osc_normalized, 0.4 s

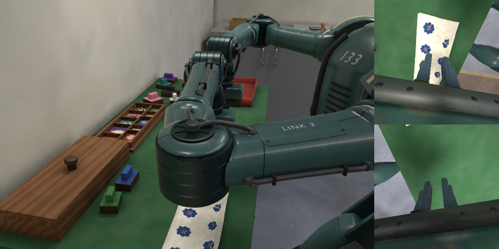R 373 -116 116, 0 0 -100, 100 1 0, 20. L 370 66 116, -1 0 -100, -100 0 1, 20. Base. Camera 253 713 490, 22 -89 -40, -97 -24 0

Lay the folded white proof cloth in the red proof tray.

[-0.036, 0.141, -0.020, 0.000, 0.000, 0.000, 0.64, -0.042, 0.143, -0.016, 0.000, 0.000, 0.000, 0.63, 0.000, -0.002, 0.000]
